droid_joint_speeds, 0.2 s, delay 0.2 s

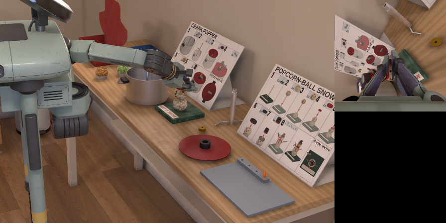R joints -92 107 77 128 120 69 -7, 733 232 153, 73 35 -59, -32 -59 -74, 4. Torso joints 619. Base. Camera 25 -1491 914, 30 85 -42, 95 -32 4

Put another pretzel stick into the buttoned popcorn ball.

[-0.09, -0.08, 0.06, 0.01, 0.06, -0.08, 0.06, 1.00, 0.000, 0.000, 0.000, 0.00]
